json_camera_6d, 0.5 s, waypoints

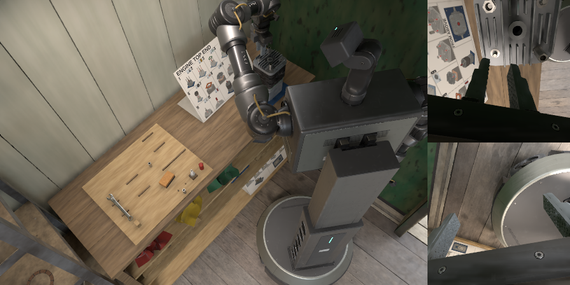R 802 244 1873, 9 52 85, -13 85 -50, 110. L 210 -412 1609, 9 51 86, 45 75 -49, 25. Base. Camera 2332, -9 -52 -85
{"right": {"position": [0.802, 0.244, 1.873], "rotation": [0.987, 0.063, -0.145, -0.129, 0.855, -0.503], "gripper": 0.110}, "left": {"position": [0.210, -0.412, 1.609], "rotation": [0.889, -0.427, 0.165, 0.449, 0.747, -0.490], "gripper": 0.025}, "base": [0.000, 0.000, 0.000]}

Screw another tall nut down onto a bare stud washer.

{"right": {"position": [0.801, 0.244, 1.873], "rotation": [0.987, 0.063, -0.146, -0.129, 0.855, -0.503], "gripper": 0.110}, "left": {"position": [0.099, -0.257, 1.607], "rotation": [0.514, -0.757, 0.404, 0.853, 0.400, -0.334], "gripper": 0.025}, "base": [0.000, 0.000, 0.000]}
